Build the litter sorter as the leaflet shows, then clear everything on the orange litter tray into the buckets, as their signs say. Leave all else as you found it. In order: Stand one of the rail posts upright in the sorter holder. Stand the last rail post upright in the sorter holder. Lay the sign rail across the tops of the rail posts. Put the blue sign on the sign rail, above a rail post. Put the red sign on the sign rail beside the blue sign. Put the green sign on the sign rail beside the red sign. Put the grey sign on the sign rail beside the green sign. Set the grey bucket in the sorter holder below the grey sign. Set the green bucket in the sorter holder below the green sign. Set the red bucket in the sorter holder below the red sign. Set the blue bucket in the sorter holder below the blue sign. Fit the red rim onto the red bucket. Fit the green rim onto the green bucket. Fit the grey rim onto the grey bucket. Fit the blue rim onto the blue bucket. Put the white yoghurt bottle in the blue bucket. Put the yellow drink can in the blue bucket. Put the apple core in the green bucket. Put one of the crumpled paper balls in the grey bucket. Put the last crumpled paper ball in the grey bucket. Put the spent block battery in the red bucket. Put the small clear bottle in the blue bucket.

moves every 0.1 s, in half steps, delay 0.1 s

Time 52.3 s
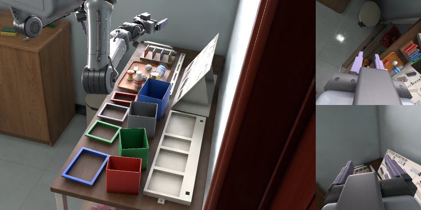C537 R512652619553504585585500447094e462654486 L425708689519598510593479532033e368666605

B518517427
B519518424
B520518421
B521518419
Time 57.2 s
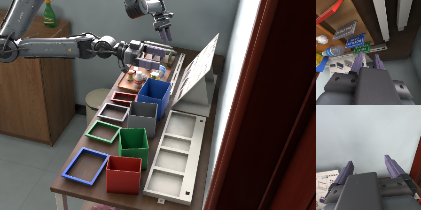C537 R516652523597504477477500403094e373654530 L533730726542582462572496570033e487657666

L451524601487454487500
L456522588488458489500
L468518565492468491500
L479514544495478494500
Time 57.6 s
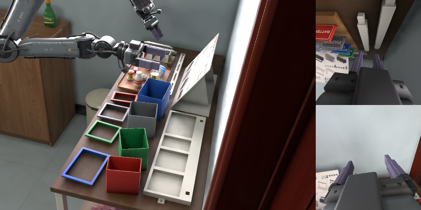C537 R516652524597504477477500403094e373654530 L523736748562574472542499591033e491652686

L488512526497488497500
L492508515500494500500
L495504507500496500500
L500504503
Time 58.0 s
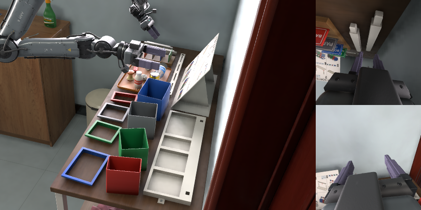C537 R516652524597504477477500403094e373654530 L520738755567571477532500595033e489650693

hold
L498500501
hold
hold
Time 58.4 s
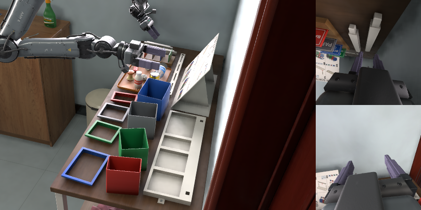C537 R516652524597504477477500403094e373654530 L520739755567571478531500595033e489650694

L500512500
L497526500502500499500
L494544502
L494556502501498502500
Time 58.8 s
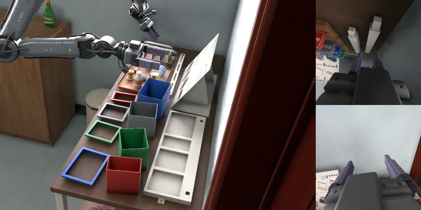C537 R516652524597504477477500403094e373654530 L519741755568570478531500595033e488650696

L497548503
L500532500
L500514500
L498504501
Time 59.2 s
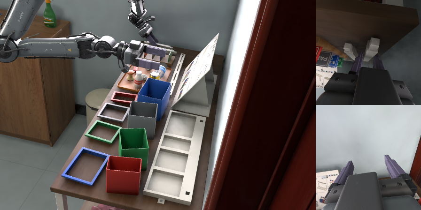C537 R516652524597504477477500403094e373654530 L519752755567571479530500595033e482651702

hold
L502500499502500499467
hold
hold
